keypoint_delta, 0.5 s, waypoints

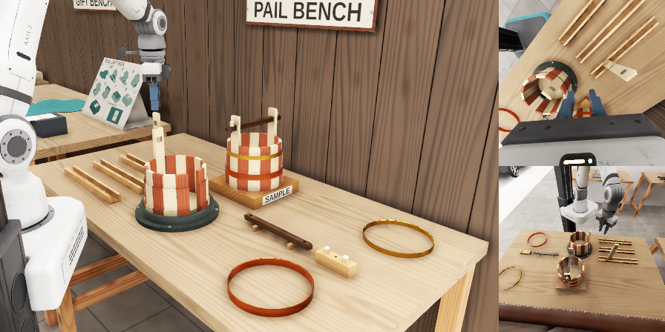R -265 274 1243, 0 100 -1, -7 1 100, 28. Base. Camera 547, 0 35 94, 100 -1 0

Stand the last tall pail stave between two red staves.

R477510601465501515537499490 B500500500
